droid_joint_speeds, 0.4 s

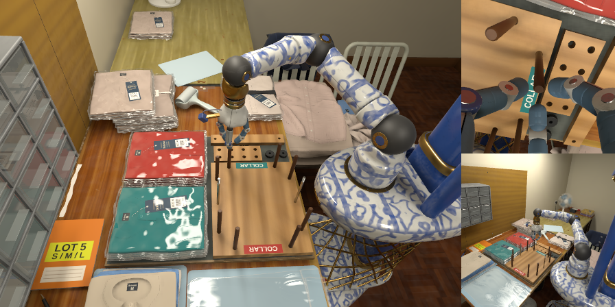R joints 67 74 99 103 108 -95 -34, 495 -112 168, 1 1 -100, -31 -95 -1, 22, tips 0 -19 147, 16 10 147, -16 9 147. Torso joints 500. Base. Camera 609 549 856, -12 -66 -74, -99 11 5

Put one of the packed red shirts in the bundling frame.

[-0.01, -0.07, 0.07, -0.07, 0.08, -0.07, -0.03, 0.85, 0.000, 0.000, 0.000, 0.000, 0.000, 0.000, 0.000, 0.000, 0.000, 0.001, 0.000, 0.000, 0.000]
